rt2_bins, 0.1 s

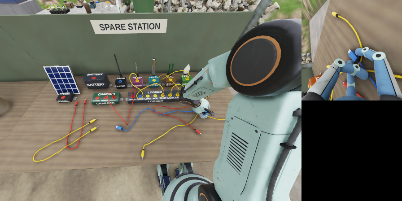R 362 -168 17, 2 -72 -69, -1 69 -72, 31, tips 0 28 102, 20 7 145, -20 8 145. Base. Head -3 54. Camera 56 207 581, 58 -3 -81, -5 -100 0

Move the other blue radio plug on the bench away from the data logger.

0 128 128 128 128 128 128 214 128 128 128 118 122 127 137 123 128 128 128 128 128 128
